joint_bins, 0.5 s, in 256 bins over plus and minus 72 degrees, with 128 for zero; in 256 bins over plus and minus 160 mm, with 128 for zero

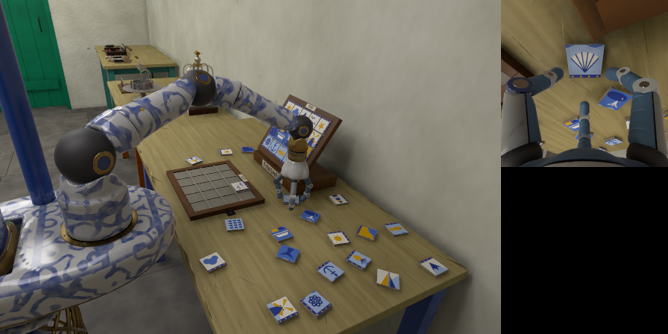R joints -34 73 -52 68 54 66 45, 632 76 30, -3 -4 -100, 45 -89 2, 72, tips 0 -44 146, 38 23 147, -38 22 146. Torso joints 584. Base. Camera 91 -673 626, 40 79 -47, 90 -43 4

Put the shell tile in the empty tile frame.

128 131 127 128 131 127 127 80 128 140 128 118 121 127 138 122 128 128 128 128 128
